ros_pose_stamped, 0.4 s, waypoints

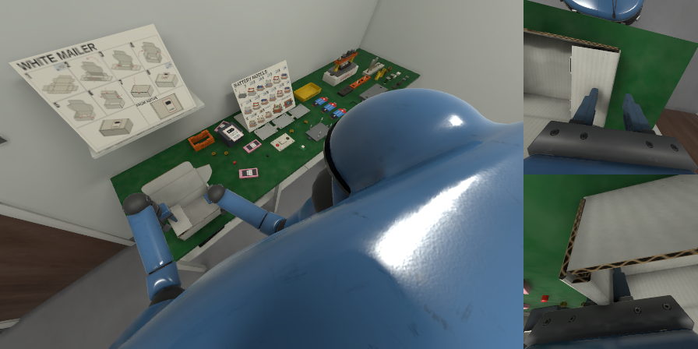R 528 -86 21, 51 0 -86, -1 100 0, 13. L 498 142 89, 0 0 -100, -2 100 0, 46. Base. Camera 78 -42 852, 40 -32 -86, -63 -77 0
right_pose: {position: {x: 0.5281, y: -0.0859, z: 0.0215}, orientation: {x: -0.007, y: 0.965, z: 0.000, w: 0.262}}
right_gripper: {position: 0.0133}
left_pose: {position: {x: 0.4982, y: 0.1424, z: 0.0891}, orientation: {x: -0.009, y: 1.000, z: 0.002, w: 0.002}}
left_gripper: {position: 0.0456}
base: {forward: 0.0000, left: 0.0000, turn_left: 0.000}

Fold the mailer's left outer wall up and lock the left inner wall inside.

right_pose: {position: {x: 0.5296, y: -0.0872, z: 0.0102}, orientation: {x: -0.006, y: 0.962, z: 0.000, w: 0.273}}
right_gripper: {position: 0.0037}
left_pose: {position: {x: 0.5038, y: 0.1235, z: 0.0673}, orientation: {x: -0.010, y: 1.000, z: 0.001, w: 0.029}}
left_gripper: {position: 0.0462}
base: {forward: 0.0000, left: 0.0001, turn_left: 0.000}
